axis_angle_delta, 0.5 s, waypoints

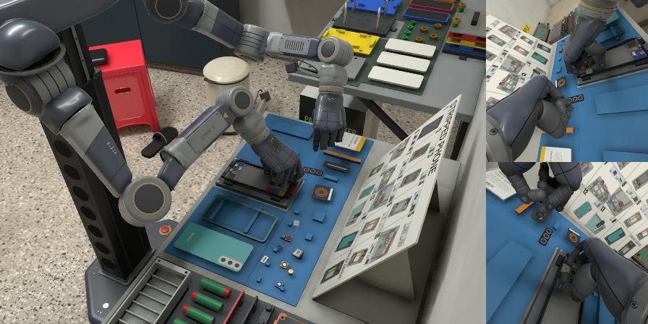R 472 57 13, -1 -1 -100, 100 -1 -1, 8, tips 18 31 106, 18 62 108, 6 44 63, -10 43 55, -22 42 51. L 519 168 49, -6 -8 -99, -35 94 -6, 0, tips 21 -44 80, 18 -47 124, 6 -43 74, -10 -40 66, -22 -39 60. Base. Camera 798 -706 834, -36 64 -67, 89 46 -5

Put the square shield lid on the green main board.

right position: 0.0 0.0 0.7; rotation: -0.02 0.02 1.00 2.0; gripper: 1.1; thumb: 0.0 -0.3 0.0; index: -0.1 0.4 0.1; middle: 0.0 0.0 0.0; ring: 0.0 0.0 0.0; little: 0.1 -0.1 0.0
left thumb: 0.0 0.0 0.0; index: 0.0 -0.1 0.1; middle: 0.0 0.0 0.0; ring: 0.0 0.0 0.0; little: 0.0 0.0 0.0
base: 0.0 0.0 0.0
